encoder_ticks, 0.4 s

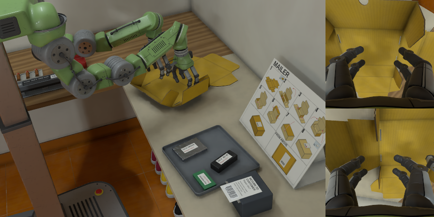R joints -13 20 48 38 44 -124 -46, 621 -71 95, 8 2 -100, -23 97 0, 66, tips 18 -42 147, 18 40 147, -18 40 147, -18 -40 147. L joints -15 3 69 34 50 -134 -12, 550 74 100, -1 0 -100, -23 97 0, 80, tips 19 51 147, 18 -45 147, -18 -45 147, -18 45 147. Torso joints 705. Base. Camera -62 -1528 1134, 29 75 -59, 90 -42 -10
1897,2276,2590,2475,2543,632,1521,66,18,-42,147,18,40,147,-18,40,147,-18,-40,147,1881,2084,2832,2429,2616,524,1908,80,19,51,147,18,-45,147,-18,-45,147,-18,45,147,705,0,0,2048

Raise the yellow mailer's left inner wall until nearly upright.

1891,2344,2588,2417,2568,595,1551,84,18,-50,147,18,50,147,-18,50,147,-18,-50,147,1990,2019,2932,2446,2692,461,1855,57,19,38,147,18,-33,147,-18,-31,147,-18,34,147,705,0,0,2048
